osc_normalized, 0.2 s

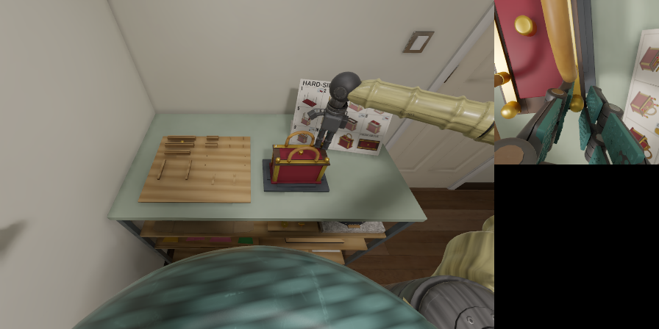R 630 -401 167, 0 0 -100, 84 -54 0, 19. Base. Head -10 51. Camera 126 -14 723, 62 -11 -78, -17 -99 0

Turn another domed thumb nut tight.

[-0.002, -0.001, 0.001, 0.001, 0.002, -0.006, 0.49, 0.000, 0.000, 0.000, 0.000, 0.000]
